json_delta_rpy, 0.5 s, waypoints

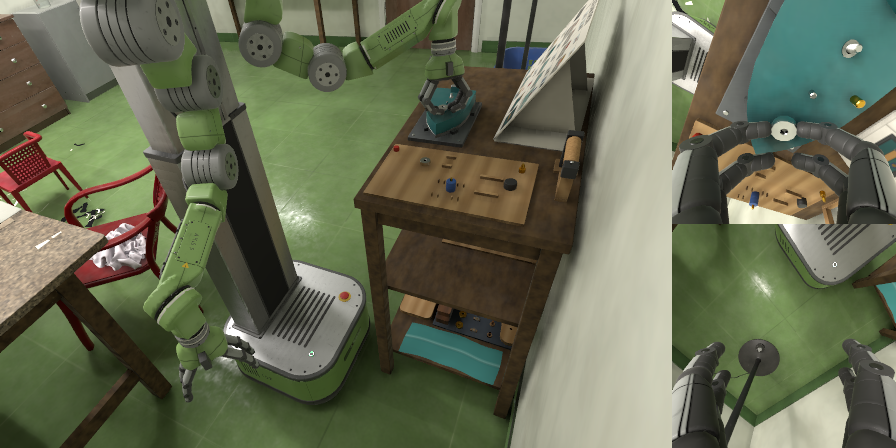R 175 -429 690, 0 0 -100, 60 80 0, 126, tips 18 -74 147, 18 74 147, -18 74 147, -18 -74 147. L 430 345 923, 13 -18 -98, 82 57 0, 22, tips 19 18 132, 18 -19 131, -18 -17 131, -18 16 131. Base. Camera 692 -651 1483, -42 61 -67, 88 45 -14

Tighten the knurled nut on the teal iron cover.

{"right": {"position": {"x": 0.0, "y": 0.1, "z": 0.0}, "thumb": {"thumb_x": 0.0, "thumb_y": 0.1, "thumb_z": 0.0}, "index": {"index_x": 0.0, "index_y": -0.1, "index_z": 0.0}, "middle": {"middle_x": 0.0, "middle_y": -0.1, "middle_z": 0.0}, "ring": {"ring_x": 0.0, "ring_y": 0.1, "ring_z": 0.0}}, "left": {"position": {"x": -0.2, "y": -0.2, "z": -0.3}, "grip": 0.04, "thumb": {"thumb_x": 0.0, "thumb_y": -12.5, "thumb_z": -8.0}, "index": {"index_x": 0.0, "index_y": 19.4, "index_z": -11.7}, "middle": {"middle_x": 0.0, "middle_y": 21.2, "middle_z": -12.0}, "ring": {"ring_x": 0.0, "ring_y": -21.2, "ring_z": -12.0}}, "base": {"forward": 0.0, "left": -0.2, "turn_left": 0.0}}
